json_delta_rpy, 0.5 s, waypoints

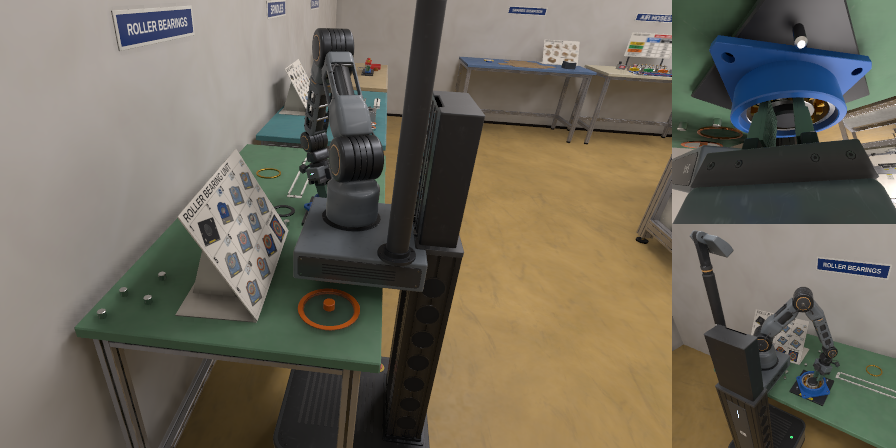R 164 -298 64, -29 17 -94, -50 -87 0, 23. Base. Camera 8 1005 677, 8 -87 -49, -99 -12 5

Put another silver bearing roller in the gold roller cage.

{"arm": {"position": {"x": 20.2, "y": 5.2, "z": 25.3}, "rotation": {"roll": 0.0, "pitch": 0.0, "yaw": -6.8}, "grip": 0.37}}
